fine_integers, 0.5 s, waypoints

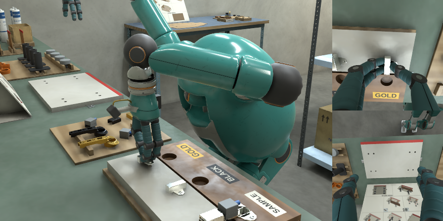R 422 -439 291, 0 0 -100, 0 100 0, 126, tips 0 -75 146, 12 74 147, -12 74 147. L 517 338 55, 0 0 -100, -3 -100 0, 9, tips 0 13 145, 12 -14 146, -12 -14 146. Base. Camera 867 1034 447, -47 -81 -35, -86 51 -2
42171,-43857,29069,19,31400,3,12610,0,-7488,14559,1151,7362,14674,-1152,7362,14674,51721,33811,5489,-31385,394,70,915,0,1252,14524,1151,-1379,14624,-1152,-1369,14630,0,0,0

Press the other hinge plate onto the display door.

42110,-43847,29122,19,31399,4,12610,0,-7487,14560,1151,7360,14675,-1151,7360,14675,51686,33787,4823,-31370,271,3,0,0,-157,13897,1151,-244,14176,-1152,-229,14181,-27,-17,1
